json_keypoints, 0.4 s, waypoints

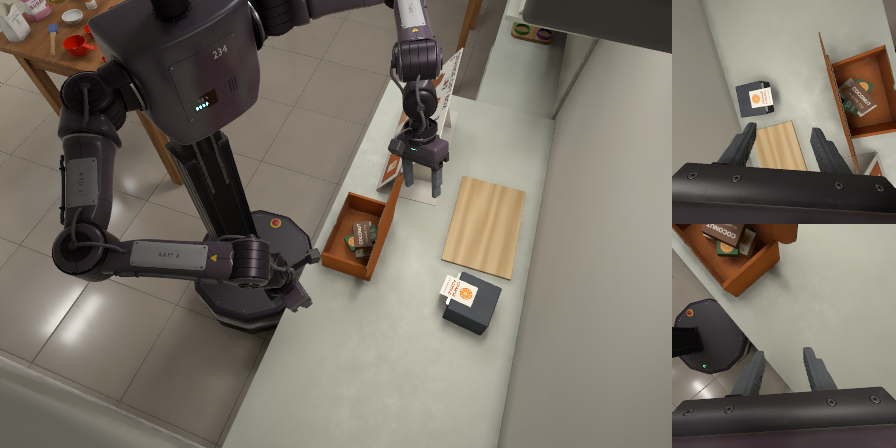R 524 -113 997, 4 29 -96, 99 -16 0, 46. L 573 225 1155, 34 -14 -93, -94 -6 -34, 65. Base. Camera 890 -329 1996, -38 35 -86, 68 73 -1
{"right": {"points": [518.6, -147.0, 1112.2, 491.2, -107.6, 997.3, 556.2, -117.9, 997.2]}, "left": {"points": [531.6, 241.5, 1266.1, 532.9, 222.3, 1140.2, 613.0, 227.1, 1169.2]}, "base": [0.0, 0.0, 0.000]}

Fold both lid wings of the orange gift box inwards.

{"right": {"points": [519.0, -148.4, 1111.3, 492.3, -108.1, 996.7, 557.2, -118.6, 996.7]}, "left": {"points": [533.2, 240.1, 1266.1, 534.4, 220.9, 1140.3, 614.4, 225.7, 1169.2]}, "base": [-4.6, -107.9, 0.223]}
